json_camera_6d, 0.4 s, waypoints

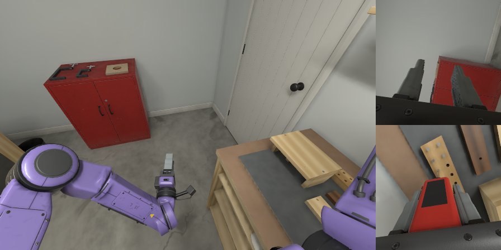R 732 183 482, 0 73 69, -100 1 0, 46. L -74 146 618, 0 -70 72, 0 72 70, 44. Base. Head -15 43. Camera 656, 0 -73 -68
{"right": {"position": [0.732, 0.183, 0.482], "rotation": [0.005, 0.687, -0.726, -1.000, 0.006, -0.001], "gripper": 0.046}, "left": {"position": [-0.074, 0.146, 0.618], "rotation": [1.000, -0.001, 0.004, -0.002, 0.716, 0.698], "gripper": 0.044}, "base": [0.000, 0.000, 0.000], "head": [-0.270, 0.750]}

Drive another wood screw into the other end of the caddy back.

{"right": {"position": [0.732, 0.184, 0.483], "rotation": [0.004, 0.687, -0.727, -1.000, 0.004, -0.002], "gripper": 0.036}, "left": {"position": [-0.074, 0.146, 0.618], "rotation": [1.000, 0.000, 0.004, -0.002, 0.716, 0.698], "gripper": 0.044}, "base": [0.000, 0.000, 0.000], "head": [-0.270, 0.750]}
